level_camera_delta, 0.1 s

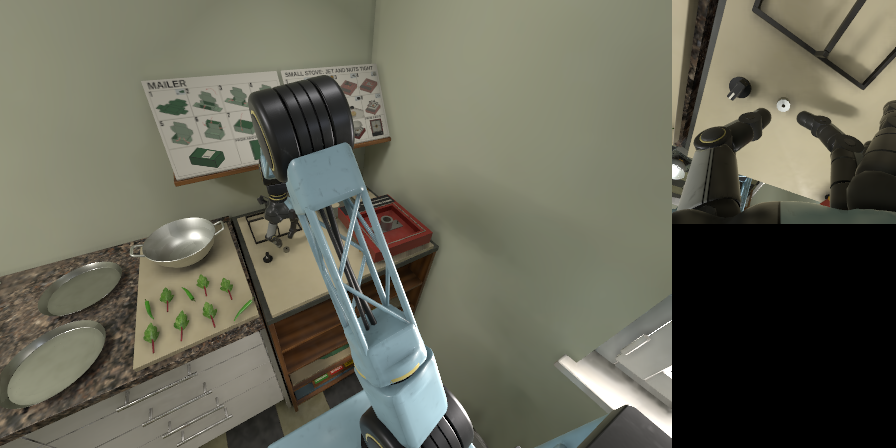R -194 640 710, -1 100 -1, 57 1 82, 35, tips 0 -30 176, 30 125 157, 0 28 178, -30 125 157. Camera 724, 0 63 78, 100 0 0

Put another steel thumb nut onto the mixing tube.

R501505500500500500499t500501500i500499501m500499500r500500500
